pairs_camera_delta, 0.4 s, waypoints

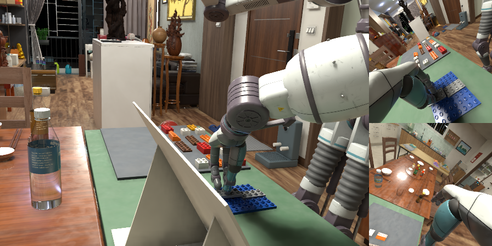R -88 -434 1210, -5 97 25, -98 0 -19, 119, tips 21 -14 152, 30 130 154, 6 130 155. L 98 146 868, -4 97 25, 31 25 -92, 2, tips 21 -47 154, 34 -68 155, 9 -71 155. Camera 398, 5 -97 -25

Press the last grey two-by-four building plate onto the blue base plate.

R: position x=+0 y=+0 z=+0 | L: position x=+1 y=+3 z=-1 rotation rx=-0.2 ry=-1.9 rz=-0.7 grip=-2 thumb thumb_x=+2 thumb_y=-16 thumb_z=-5 index index_x=-1 index_y=+6 index_z=-2 middle middle_x=-1 middle_y=+7 middle_z=-3
